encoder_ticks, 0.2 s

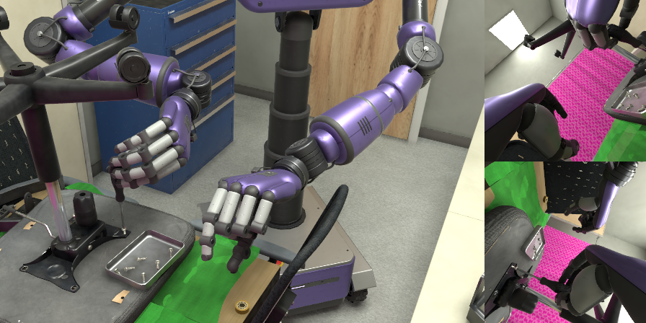R joints -2 62 -38 135 -39 -94 18, 539 -651 917, 24 -93 -27, 97 24 5, 26, tips 26 55 218, 37 107 219, 7 108 219, -21 102 213, -48 106 191. L joints 59 -15 -93 49 119 19 -68, 812 -474 846, 55 -51 -66, -27 64 -72, 45, tips 27 -33 218, 27 -131 220, 11 -76 130, -17 -70 116, -37 -68 104. Torso joints 507. Camera 1647 -705 1605, -81 26 -52, 29 96 2
2020,2755,1610,3589,1601,982,2257,26,26,55,218,37,107,219,7,108,219,-21,102,213,-48,106,191,2720,1874,993,2602,3405,2265,1274,45,27,-33,218,27,-131,220,11,-76,130,-17,-70,116,-37,-68,104,507

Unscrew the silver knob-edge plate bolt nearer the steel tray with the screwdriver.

1972,2852,1599,3607,1589,1065,2340,11,30,82,210,36,87,212,7,99,215,-21,102,213,-48,106,191,2720,1873,994,2601,3404,2264,1276,45,27,-33,218,26,-131,220,11,-76,129,-18,-71,115,-37,-68,104,507
